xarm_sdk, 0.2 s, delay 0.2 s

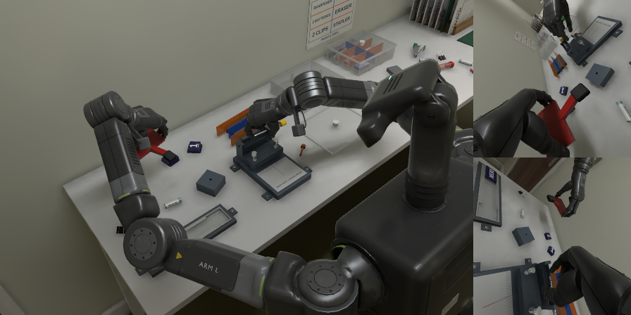R 547 -43 122, 27 -13 -96, 69 72 10, 15, tips 16 25 124, 15 68 125, 6 42 73, -10 40 66, -21 39 59. L 688 223 156, 32 5 -95, -17 98 0, 86, tips 15 7 124, 24 -95 126, 6 -94 125, -10 -43 56, -22 -41 51. Base. Camera -125 517 869, 59 -42 -69, -61 -79 -5
right.set_servo_cartesian([546.6, -43.5, 122.3, 174.3, 16.2, 134.6])
right.set_gripper_position(136)
right.move_thumb(15.6, 25.1, 124.3)
right.move_index(14.9, 68.5, 125.5)
right.move_middle(6.0, 42.5, 73.1)
right.move_ring(-9.5, 40.5, 66.0)
right.move_little(-21.1, 39.3, 59.5)
left.set_servo_cartesian([688.4, 222.7, 156.4, -179.7, 19.1, -169.9])
left.set_gripper_position(763)
left.move_thumb(15.2, 6.7, 124.2)
left.move_index(24.3, -94.9, 125.6)
left.move_middle(6.1, -94.2, 125.5)
left.move_ring(-10.3, -42.7, 56.2)
left.move_little(-22.0, -41.4, 51.0)
base.move(0.0, 0.0, 0.0)

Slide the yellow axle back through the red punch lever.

right.set_servo_cartesian([560.4, -116.5, 121.2, 163.8, 1.9, 110.7])
right.set_gripper_position(135)
right.move_thumb(15.5, 25.0, 124.0)
right.move_index(14.9, 67.4, 125.4)
right.move_middle(6.2, 43.1, 74.1)
right.move_ring(-9.5, 40.4, 65.6)
right.move_little(-21.3, 39.7, 59.3)
left.set_servo_cartesian([688.3, 221.6, 157.7, -179.8, 19.1, -169.9])
left.set_gripper_position(633)
left.move_thumb(17.5, -39.3, 123.2)
left.move_index(22.8, -68.1, 125.3)
left.move_middle(5.9, -70.8, 122.3)
left.move_ring(-10.6, -42.2, 56.0)
left.move_little(-21.3, -40.5, 51.8)
base.move(0.0, -0.1, 0.0)
